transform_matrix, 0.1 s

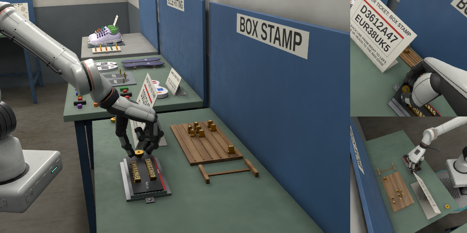R 521 30 52, 3 2 -100, 83 56 3, 31, tips 21 39 177, 34 92 178, 9 91 178, -14 57 92, -30 56 83. Base. Camera 810 -1025 563, -15 92 -35, 99 15 -4
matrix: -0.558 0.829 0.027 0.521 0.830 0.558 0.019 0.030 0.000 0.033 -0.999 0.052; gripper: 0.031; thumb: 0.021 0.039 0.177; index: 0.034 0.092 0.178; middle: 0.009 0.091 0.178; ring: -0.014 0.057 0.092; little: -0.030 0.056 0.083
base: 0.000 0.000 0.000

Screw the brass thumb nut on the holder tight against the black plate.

matrix: -0.559 0.829 0.027 0.525 0.829 0.559 0.019 0.055 0.001 0.033 -0.999 0.053; gripper: 0.025; thumb: 0.022 0.045 0.176
